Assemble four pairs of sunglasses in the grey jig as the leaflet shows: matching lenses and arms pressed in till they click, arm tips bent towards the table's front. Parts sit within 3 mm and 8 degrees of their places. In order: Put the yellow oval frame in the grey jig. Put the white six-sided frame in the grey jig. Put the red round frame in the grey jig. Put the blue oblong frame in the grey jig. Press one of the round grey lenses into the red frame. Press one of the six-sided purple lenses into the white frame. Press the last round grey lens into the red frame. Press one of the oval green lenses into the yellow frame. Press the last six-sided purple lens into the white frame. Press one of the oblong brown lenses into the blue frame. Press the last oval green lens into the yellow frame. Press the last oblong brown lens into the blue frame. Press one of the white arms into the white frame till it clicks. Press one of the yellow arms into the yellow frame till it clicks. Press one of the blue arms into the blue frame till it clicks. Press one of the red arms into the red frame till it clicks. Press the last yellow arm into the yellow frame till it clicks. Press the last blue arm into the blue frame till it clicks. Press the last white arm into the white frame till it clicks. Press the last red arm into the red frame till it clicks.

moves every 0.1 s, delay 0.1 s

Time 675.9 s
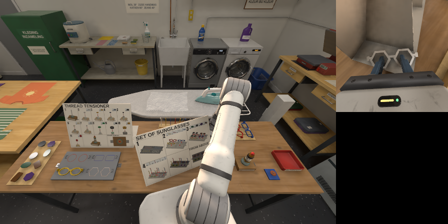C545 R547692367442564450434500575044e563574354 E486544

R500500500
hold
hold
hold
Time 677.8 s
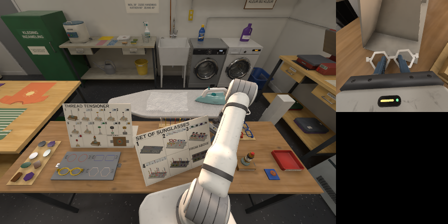C545 R562690369445566449432500573034e568575352 E486544

R533495499504484496500
R529495497505483496500
R526496496505483496500
R524497494505483496500
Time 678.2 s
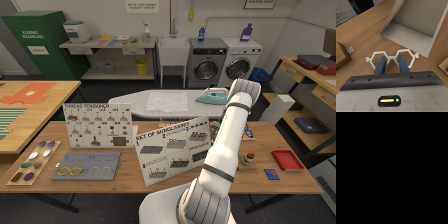C545 R575688369461572443417499556034e570574350 E486544

R524499494505483497500
R524500495505483497500
R523501494505483498500
R523502494506483498500
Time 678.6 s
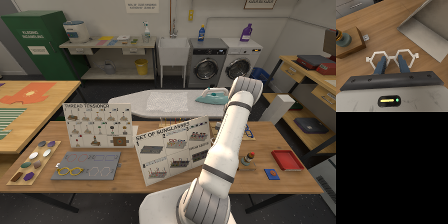C545 R585687366478578441406500535034e569571349 E486544

R522503493506483498500
R521505493506484499500
R519506493505485499500
R516505495504488499500
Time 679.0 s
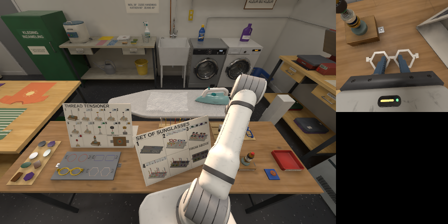C545 R594689363493583444401499512034e569568347 E486544

R511503496503491500500
R506501498501495500500
hold
hold
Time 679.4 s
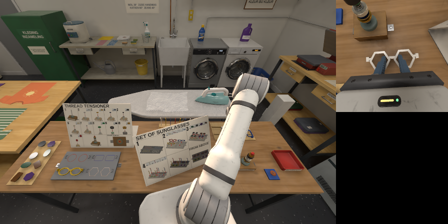C545 R598690362500585447400500500034e570566346 E486544

R499500500
hold
hold
R492502503502500500500
R485504506503500500500
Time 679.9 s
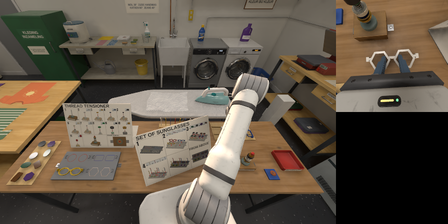C545 R598690362500585447400500500034e570566346 E486544

R485506506503500500500
R489508504
R495506502
R498502501501500500500
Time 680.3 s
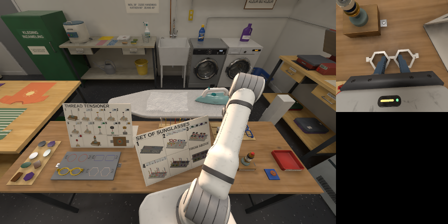C545 R592693364500586449400500500034e567566347 E486544

hold
hold
R501500500500500500534
hold
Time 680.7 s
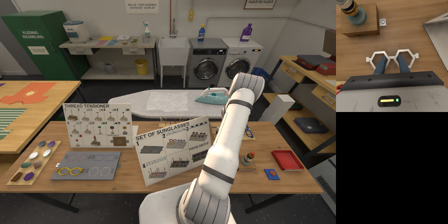C545 R592693365500587450400500500034e567566347 E486544

hold
hold
hold
hold
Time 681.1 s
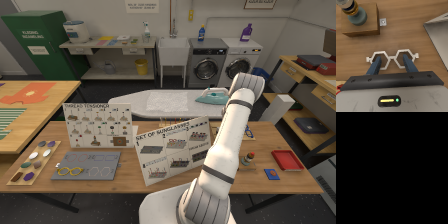C545 R593693365500587450400500500065e567566347 E486544

R500499500
R500493503500502500500
R501486507500504500500
R503482508499509500500
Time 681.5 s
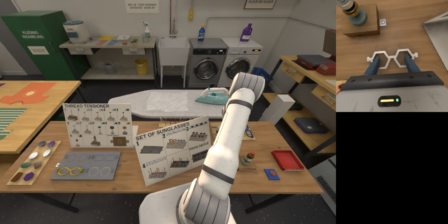C545 R593691365499587450400500502068e567566347 E486544

R505483506499513500500
R506486504499516500500
R506489502499517501500
R506492500499518501500
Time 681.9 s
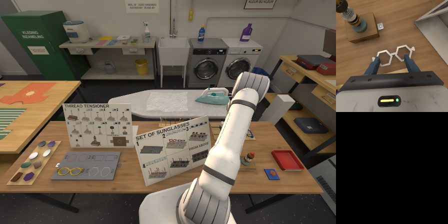C545 R594685368490586450402500521068e569564345 E486544

R507494499499518501500
R506496499498518500500
R506497499498518500500
R505498498498518501500
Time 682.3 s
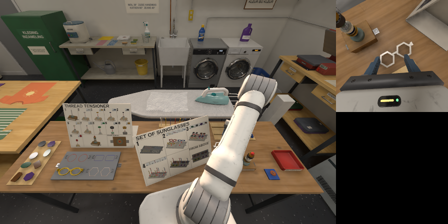C545 R597683368476585453411500546068e574566342 E486544

R505499498499518502500
R505500498498518502500
R505500499498518501500
R505501499498518501500
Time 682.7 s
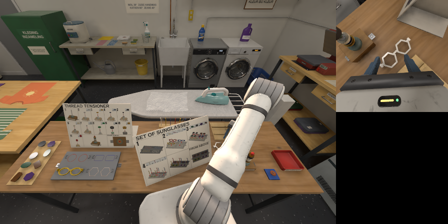C545 R599682367463583459426500567068e580568340 E486544

R504502498498517502500
R504502498498517503500
R504502499499518503500
R505502499499518502500
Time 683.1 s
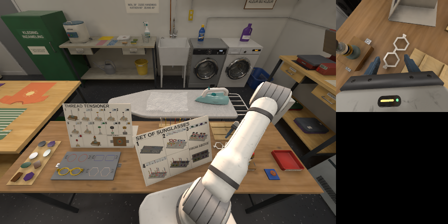C545 R601683366451581468445500583068e585570337 E486544

R504503499499518502500
R504504499499518503500
R504504499499518503500
R505504499499517503500
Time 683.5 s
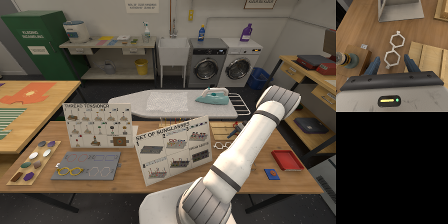C545 R603685366441578481469500595068e590571333 E486544

R504504499499517503500
R504504499500516503500
R504503500500514503500
R503502500500510502500
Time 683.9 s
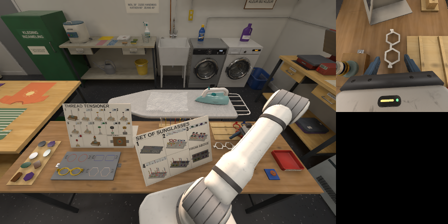C545 R605686365435576495492500600068e595573329 E486544

R502501500500507502500
R500500500500504501500
hold
R500500500
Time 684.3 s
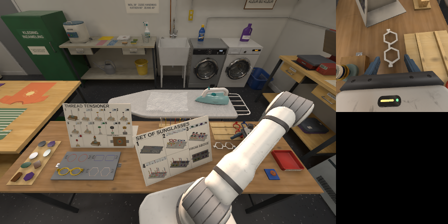C545 R605687365433574501501500600068e597573327 E486544

hold
R500501500500500500495
R496504499
R492509499
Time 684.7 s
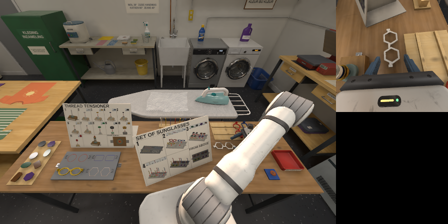C545 R605687366433574501501500600063e597573327 E486544

R489513499
R488514500
R489511500
R493508500
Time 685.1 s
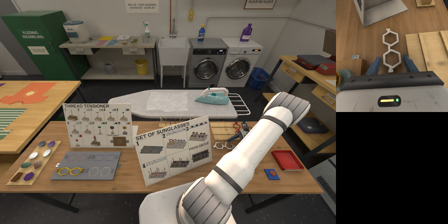C545 R600692365433574500501500600063e596575329 E486544

R497504499
hold
hold
hold
R500500500500500500497
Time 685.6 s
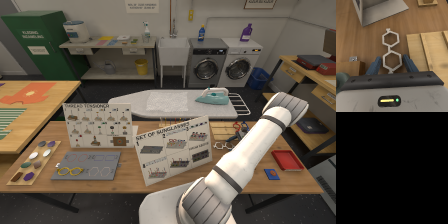C545 R599694365433574501501500600063e596576329 E486544

R500500500500500500496
hold
R500499500500500500497
hold
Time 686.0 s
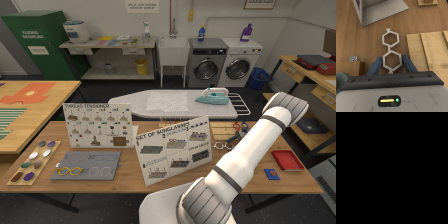C545 R599694365433574501501500600056e596576329 E486544

R500500500500500500497
hold
R500500500500500500497
hold
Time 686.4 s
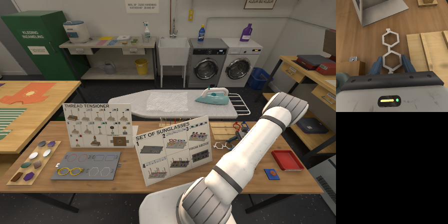C545 R599694365433574501501500600051e596576329 E486544

hold
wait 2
R502490500500500497500
R506479501500500493500
R509470501500499487500
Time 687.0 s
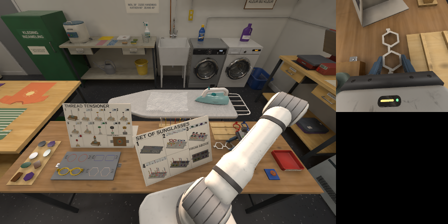C545 R599693365434575501501500600051e595574329 E486544

R511469501500499483500
R512471501500500481500
R513475500500500481500
R513478500500500480500
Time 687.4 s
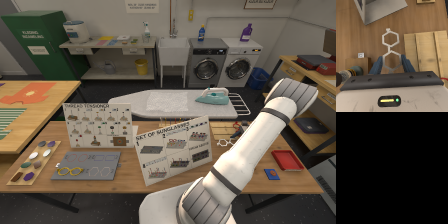C545 R604680366452588500500500600051e587558325 E486544

R513481500500500480500
R513483500500500480500
R514485500500500480500
R514486500499500480500
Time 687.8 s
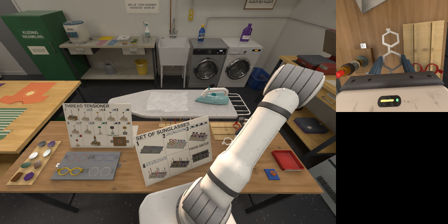C545 R609672365479598501501499600051e577546321 E486544

R514488500499500480500
R514489500500500480500
R515491499500500480500
R515491499500500480500
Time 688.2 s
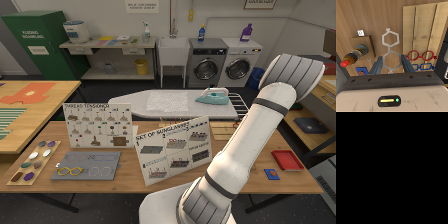C545 R615667365507600500501500600051e569540319 E486544

R516493500499500480500
R517494500499500480500
R517497500500500480500
R518498500500500480500
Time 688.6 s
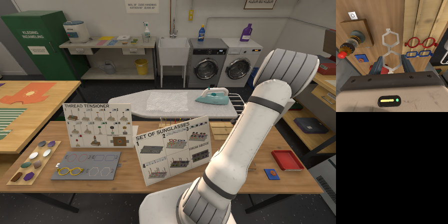C545 R622664365535594499501501600051e565537320 E486544

R518500500500500480500
R518501500500500480500
R517501500500500480500
R517502500500500479500
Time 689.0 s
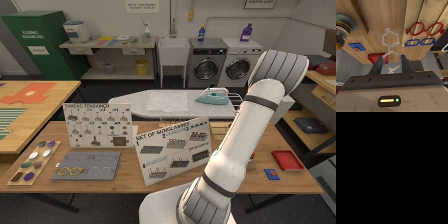C545 R629664365559580500500500600051e564540324 E486544

R516503500500500479500
R515505500500500480500
R514505500500500480500
R513506500500500481500
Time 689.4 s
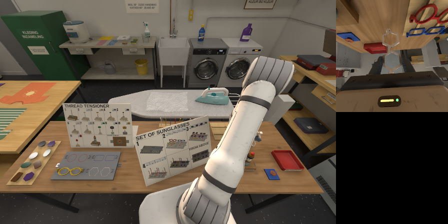C545 R636665365580560499501500600051e566547331 E486544

R511507500500500482500
R508506500500500485500
R505505500500500489500
R503502500
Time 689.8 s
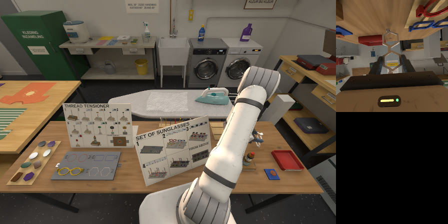C545 R640668365592539499501500600051e569558340 E486544

hold
hold
R500500499
hold
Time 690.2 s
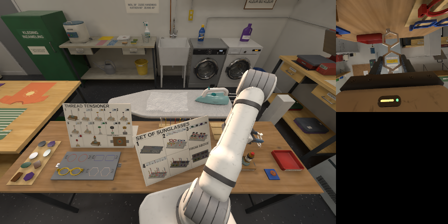C545 R641669365594534499501500600051e570560341 E486544

hold
R499504499
R497509499500500501500
R493511500500500503500
R488510500500500505500
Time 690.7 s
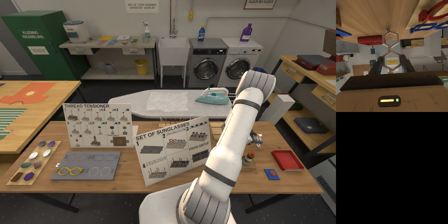C545 R640671365593535499501500600051e570562342 E486544

R481510499500500509500
R477513499500499513500
R477513499500500516500
R479514498500500517500
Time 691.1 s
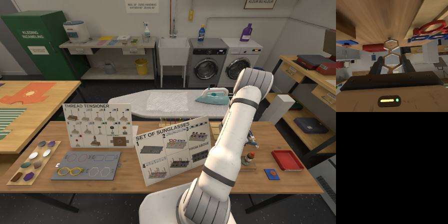C545 R632676365588548500500500600051e568559342 E486544

R481514499500500519500
R482515499500500520500
R485514499500500520500
R487515499500500520500
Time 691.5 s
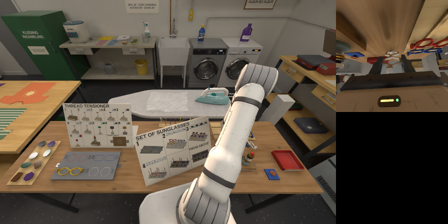C545 R624682365572569500500500600051e566554339 E486544

R489514500500500520500
R490514500500500520500
R492513500500500520500
R494512500500500520500
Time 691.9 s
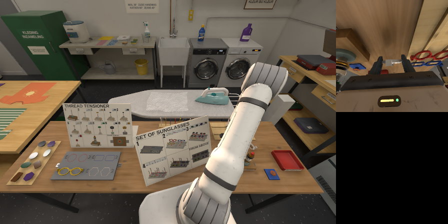C545 R620688364550586500500500600051e569552335 E486544

R496510500500500518500
R497509500500500517500
R497509500500500516500
R497509499500500517500
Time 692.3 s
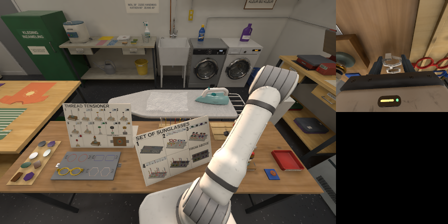C545 R618692364527596499500501600051e574553332 E486544

R497507499500500517500
R497506501501500516500
R498505501501500514500
hold
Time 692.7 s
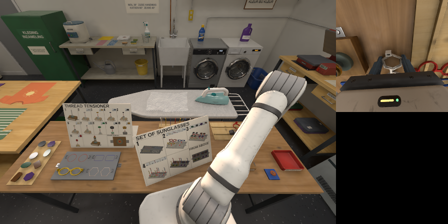C545 R617695365505600500501500600051e581556330 E486544

R499500500500500503500
hold
R499500500500500501500
hold
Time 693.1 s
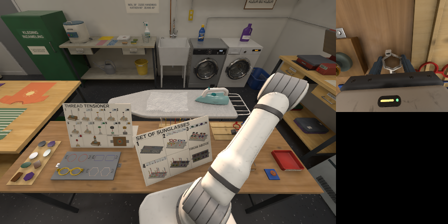C545 R617695364500600500500500600051e583558329 E486544

hold
R500500500500500500508
hold
hold
hold
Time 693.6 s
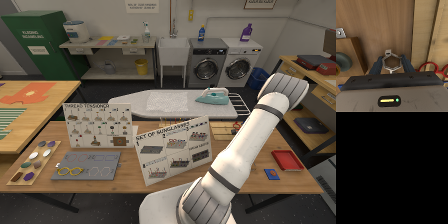C545 R617695365500600500501500600053e583558329 E486544

R500496500
R500486500
R500477500500503500500
R500475500500515500500
